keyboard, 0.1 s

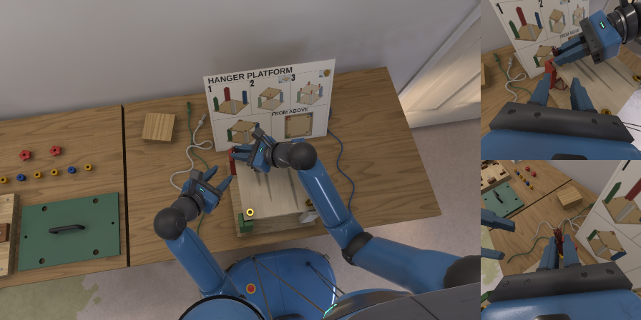R -14 881 334, -74 61 28, 35 -1 94, 15. L -60 850 253, 48 56 68, 82 0 -57, 40. Base. Camera 1940, -1 94 33, 100 1 0

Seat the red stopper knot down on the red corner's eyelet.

R> d2 i1 j3 x3
